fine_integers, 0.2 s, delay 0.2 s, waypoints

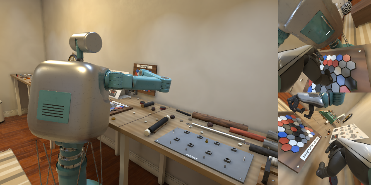R 543 -221 114, 2 4 -100, 54 84 4, 23, tips 16 21 106, 16 73 108, 6 43 74. L 429 8 90, -3 -2 -100, 97 25 -4, 23, tips 16 -21 106, 16 -73 108, 7 -44 74. Base. Camera -766 -557 446, 95 20 -22, 22 -98 5
54279,-22058,11416,8766,30059,643,2271,1621,2054,10628,1640,7328,10808,625,4322,7439,42942,760,9016,-19100,-24763,549,2295,1629,-2068,10629,1638,-7349,10803,665,-4377,7398,0,0,0

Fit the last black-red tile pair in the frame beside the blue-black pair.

54231,-22011,11467,8763,30054,632,2275,1615,2062,10619,1636,7334,10802,625,4324,7451,45270,5457,11429,-13652,-28127,539,2354,1621,-2016,10695,1632,-7353,10796,666,-4379,7411,29,-14,10
